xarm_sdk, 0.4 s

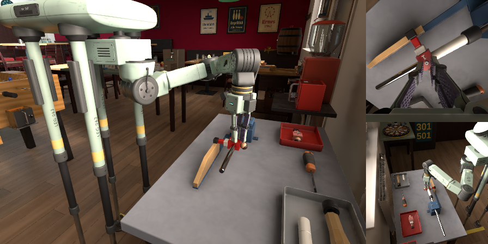R 604 10 877, 0 0 -100, 53 85 0, 16. Base. Camera 700 -639 1177, -39 85 -36, 91 41 -1
arm.set_servo_cartesian([603.7, 10.4, 877.2, -179.7, 0.0, 148.2])
arm.set_gripper_position(110)
base.move(0.0, 0.0, 0.0)

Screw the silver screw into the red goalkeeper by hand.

arm.set_servo_cartesian([604.3, 15.6, 877.1, -179.8, 0.0, 201.5])
